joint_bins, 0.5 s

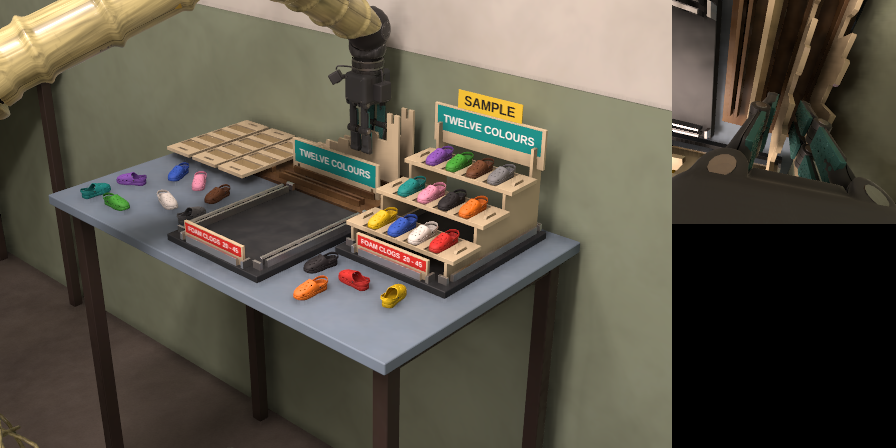R joints 116 18 30 65 -40 -62 -76, 953 -243 106, 0 0 -100, 99 10 0, 26. Torso joints 615. Base. Camera -283 -1617 793, 58 69 -43, 76 -65 -2

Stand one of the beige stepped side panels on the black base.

128 128 128 128 128 128 128 0 128 128 128 128
